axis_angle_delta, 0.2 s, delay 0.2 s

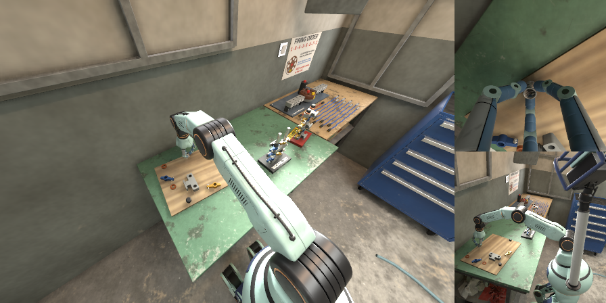R 677 -22 36, 9 1 -100, -94 -34 -9, 17, tips 0 -16 146, 13 7 146, -16 9 146. Base. Head -37 47. Camera 38 162 709, 55 -42 -73, -61 -80 0

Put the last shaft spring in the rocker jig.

position: -0.5 -0.7 3.3; gripper: 0.2; thumb: 0.0 0.8 -0.3; index: -1.1 -0.6 -0.6; middle: 1.1 -0.7 -0.5
base: 0.0 0.0 0.0
